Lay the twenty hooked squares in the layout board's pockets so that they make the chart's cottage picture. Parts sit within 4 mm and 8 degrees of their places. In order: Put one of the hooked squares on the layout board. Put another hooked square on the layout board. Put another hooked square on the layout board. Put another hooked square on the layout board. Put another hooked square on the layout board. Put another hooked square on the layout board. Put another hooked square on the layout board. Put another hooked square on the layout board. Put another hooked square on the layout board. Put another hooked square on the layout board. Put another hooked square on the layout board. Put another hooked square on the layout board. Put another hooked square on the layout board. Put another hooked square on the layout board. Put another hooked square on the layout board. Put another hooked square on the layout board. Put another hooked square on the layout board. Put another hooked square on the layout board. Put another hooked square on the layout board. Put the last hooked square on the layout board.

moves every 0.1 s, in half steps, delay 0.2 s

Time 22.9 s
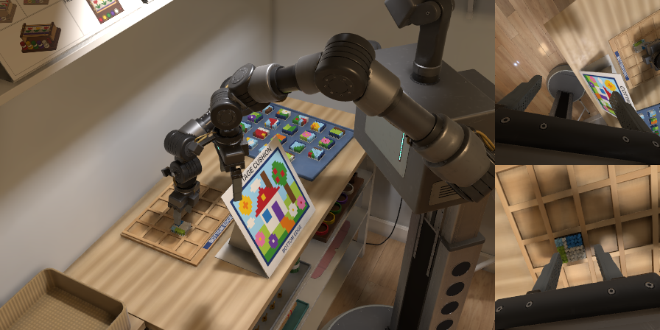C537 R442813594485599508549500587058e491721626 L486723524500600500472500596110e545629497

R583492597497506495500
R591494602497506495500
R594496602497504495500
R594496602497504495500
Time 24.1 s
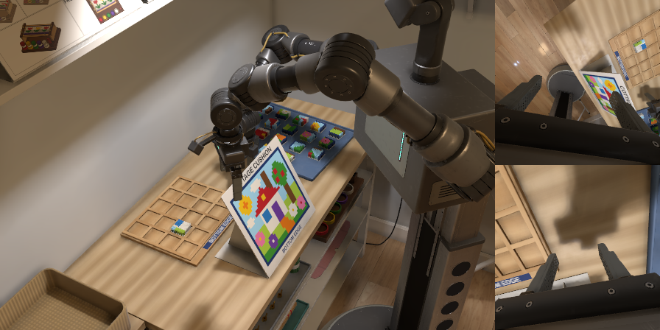C537 R493811650494600503557501582065e525711689 L486723524500600500472500596110e545629497

R601506592497504495500
R597508586498504496500
R593510580498504496500
R579512568498504496500
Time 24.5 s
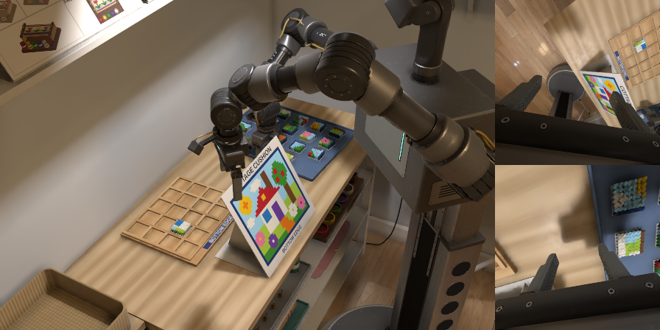C537 R512812668497600502559500581065e542702701 L486723524500600500472500596110e545629497

R565514556
R547516538498502499500
R532516525498502499500
R516510512
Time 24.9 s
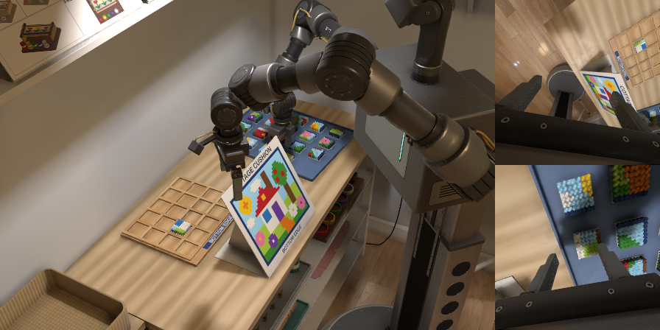C537 R527815681500600501561500580065e552694705 L486723524500600500472500596110e545629496

R506504505
hold
R500500500
hold
R500508500
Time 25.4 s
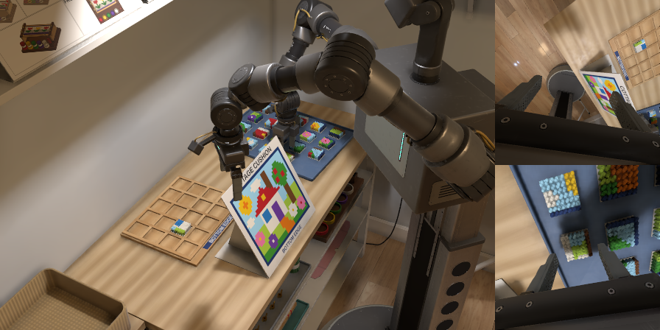C537 R530817683500600500561500579065e553693705 L486723524500600500472500596110e545629496

R500522500
R498532499
R498532499
R500524500
R500516500
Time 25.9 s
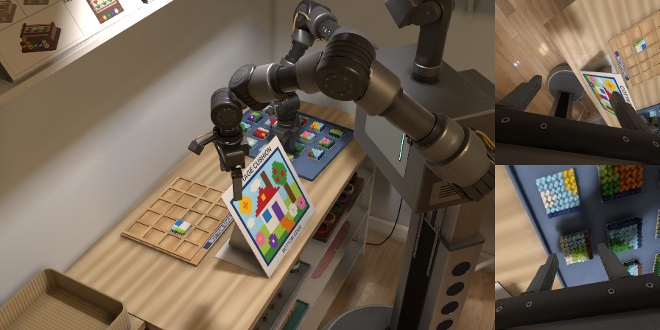C537 R530820683500600500561500579065e551696705 L486723524500600500472500596110e545629497

R500510500500500500460
R500504500500500500460
R500500500500500500460
R500500500500500500460
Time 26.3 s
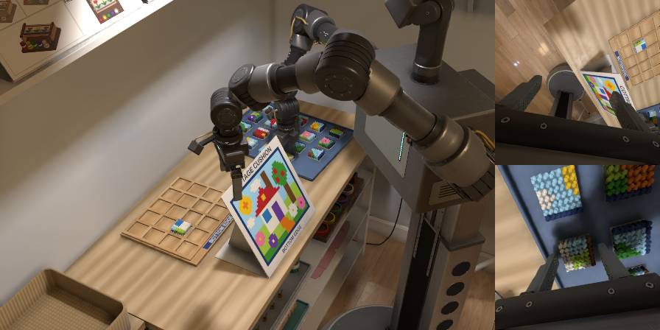C537 R530824683500600500561500579065e550699704 L486723524500600500472500596110e545629497

R501500498500500500490
R501500498500500500490
R501496498500500500490
R500488500
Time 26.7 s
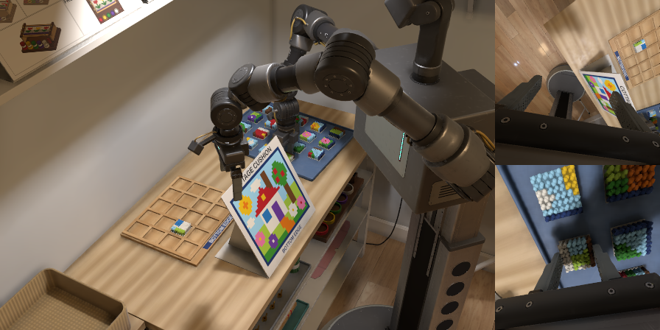C537 R530824683500600500561500579049e550699704 L486723524500600500472500596110e545629497

R500476500
R500462500
R492456493
R479458482500498500500
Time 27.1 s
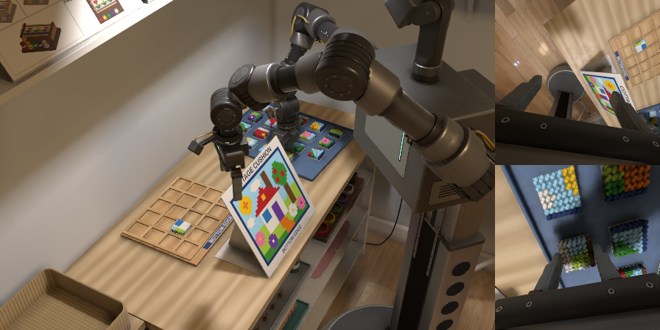C537 R530822683500600500561500579049e551697704 L486723524500600500472500596110e545629497

R460470463
R442478450500496500500
R426486436500496500500
R411488423500494500500
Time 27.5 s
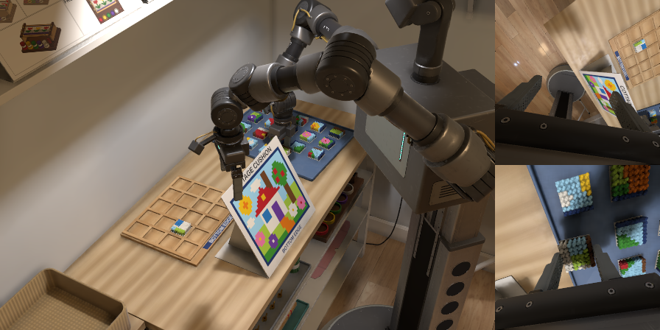C537 R525814679500600500561500580049e552694705 L486723524500600500472500596110e545629497

R404490415500494500500e423546463
R400492411500494500500e414546453
R398492413
R403498414501494498500
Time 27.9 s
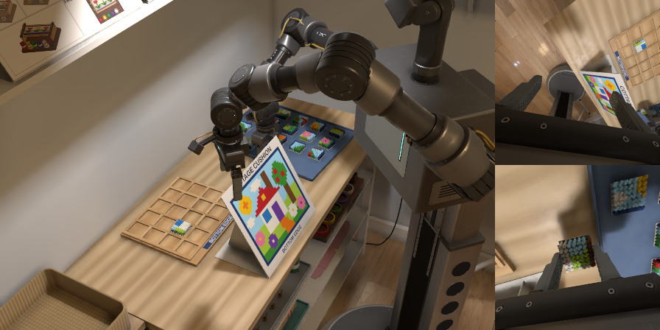C537 R508812664500600500557500582049e542702701 L486723524500600500472500596110e545629497

R401498415
R400500414500494500500
R401502412500494500500
R401504412500494500500
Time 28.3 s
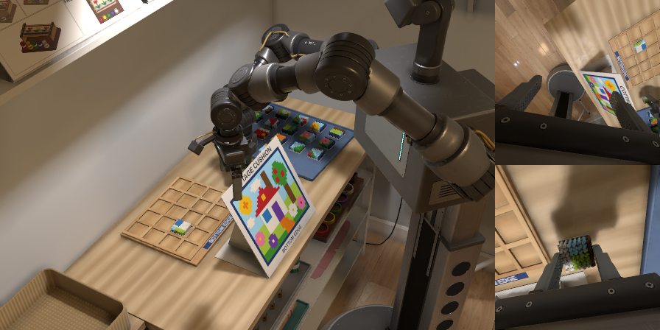C537 R489811647501600500555500584049e525710689 L486723524500600500472500596110e545629497

R404504415502494501500
R409506419e430514403
R419508428502496501500
R429510439500496503500
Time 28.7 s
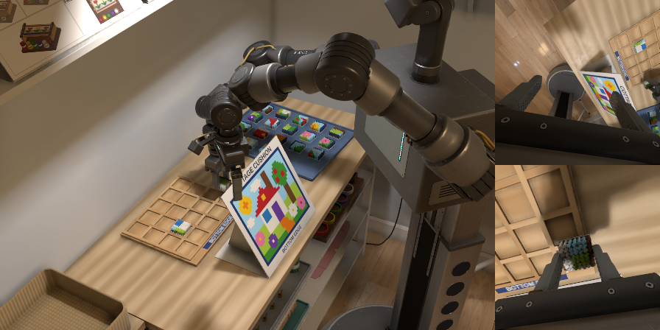C537 R470812631501600500551500586049e509716672 L486723524500600500472500596110e545629497

R447512454
R462516467
R479514482500498500500
hold
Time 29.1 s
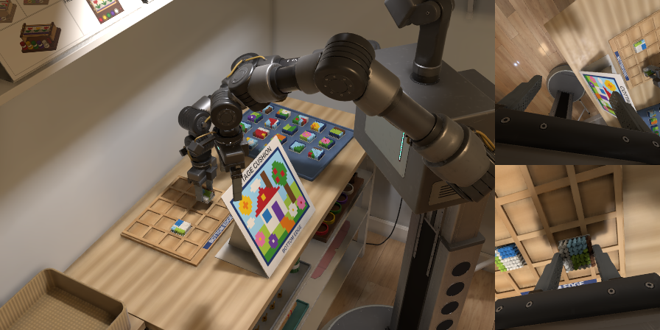C537 R457814620500600500550500587049e499718655 L486723524500600500472500596110e545629497

hold
R500498500
hold
R500502500
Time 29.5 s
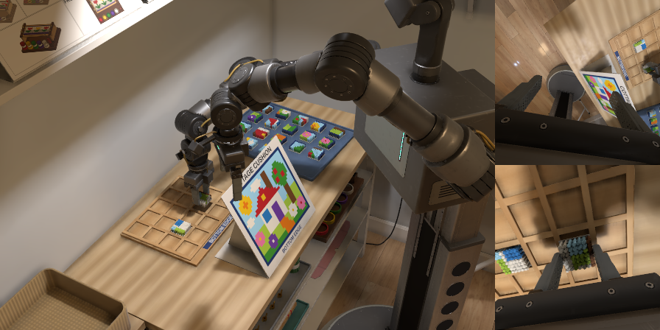C537 R455816618500600500549500587049e498720651 L486723524500600500472500596110e545629497

R500514500
R500528500
R500530500
R500526500500500503500
R498516499
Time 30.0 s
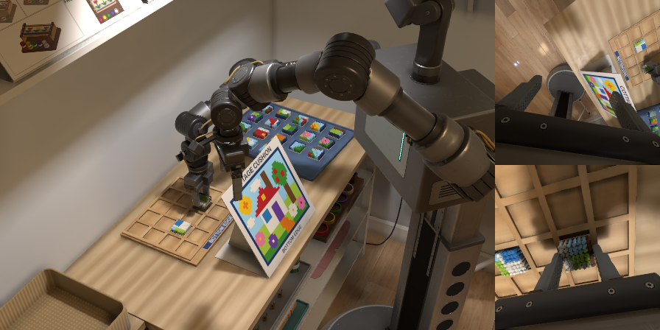C537 R455818618501600500549500587049e498721650 L486723524500600500472500596110e545629497

R500512500500500500510
R500506500500500500504
hold
hold
